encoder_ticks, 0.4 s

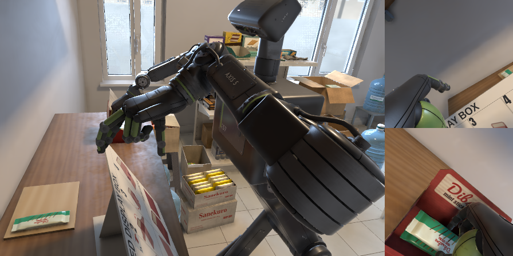R joints 45 104 -71 97 102 -28 -6, 367 -578 62, -1 0 -100, 100 -7 -1, 26, tips 16 19 124, 15 74 125, 6 45 63, -10 43 56, -22 42 51. L joints 117 51 -78 138 74 -99 86, 392 157 331, 25 2 -97, -97 -5 -25, 96, tips 16 12 123, 23 -101 126, 6 -106 126, -10 -40 66, -21 -39 59. Torso joints 440. Base. Camera 442 634 597, -30 -86 -42, -95 30 7
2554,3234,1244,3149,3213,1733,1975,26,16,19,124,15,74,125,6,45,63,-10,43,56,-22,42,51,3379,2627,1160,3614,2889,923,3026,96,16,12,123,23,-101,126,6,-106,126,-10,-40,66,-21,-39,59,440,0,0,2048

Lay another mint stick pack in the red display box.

2534,3203,1211,3128,3202,1787,1974,11,16,25,123,16,67,124,6,45,63,-10,43,56,-21,41,52,3379,2628,1160,3614,2888,924,3026,96,16,11,124,23,-105,124,6,-107,126,-10,-40,65,-21,-39,59,440,0,0,2048
